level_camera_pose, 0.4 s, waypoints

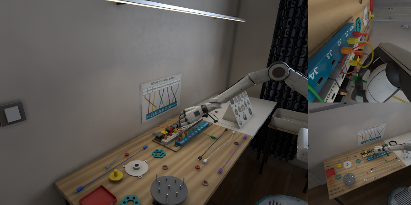R 198 629 1242, -59 61 52, -67 -1 -74, 2, tips 25 50 155, 26 81 157, 10 64 88, -14 61 79, -31 60 72. Base. Camera 717, 0 35 94, 100 -1 0
R550657560441561552433499426002t500500500i500500500m500500500r500500500l500500500 B500500500

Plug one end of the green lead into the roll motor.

R549662560439559552435499424000t501507497i502492496
